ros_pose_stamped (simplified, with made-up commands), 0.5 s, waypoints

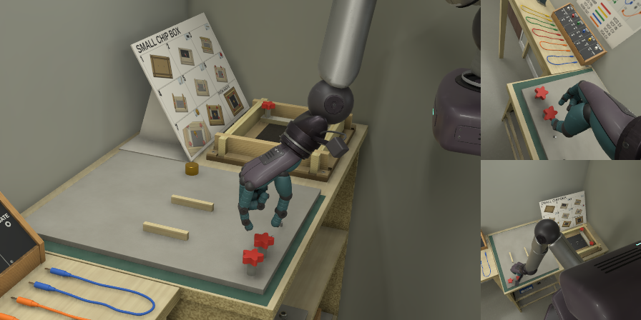R 402 297 80, -1 -1 -100, 81 58 -1, 19, tips 15 23 124, 15 71 125, 6 43 74, -10 40 66, -22 39 59. Base. Camera 134 1230 630, 29 -87 -41, -94 -34 4
pose: {position: {x: 0.4017, y: 0.2965, z: 0.0803}, orientation: {x: -0.456, y: -0.890, z: 0.005, w: 0.001}}
gripper: {position: 0.0188}
thumb: {thumb_x: 0.0147, thumb_y: 0.0231, thumb_z: 0.1241}
index: {index_x: 0.0151, index_y: 0.0708, index_z: 0.1254}
middle: {middle_x: 0.0061, middle_y: 0.0431, middle_z: 0.0742}
ring: {ring_x: -0.0098, ring_y: 0.0402, ring_z: 0.0663}
little: {little_x: -0.0216, little_y: 0.0391, little_z: 0.0594}
base: {forward: 0.0000, left: 0.0000, turn_left: 0.000}

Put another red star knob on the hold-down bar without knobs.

pose: {position: {x: 0.4009, y: 0.2947, z: 0.0629}, orientation: {x: -0.456, y: -0.890, z: 0.000, w: 0.000}}
gripper: {position: 0.0183}
thumb: {thumb_x: 0.0145, thumb_y: 0.0230, thumb_z: 0.1240}
index: {index_x: 0.0149, index_y: 0.0707, index_z: 0.1254}
middle: {middle_x: 0.0060, middle_y: 0.0431, middle_z: 0.0743}
ring: {ring_x: -0.0104, ring_y: 0.0402, ring_z: 0.0662}
little: {little_x: -0.0215, little_y: 0.0392, little_z: 0.0593}
base: {forward: -0.0001, left: 0.0000, turn_left: 0.000}
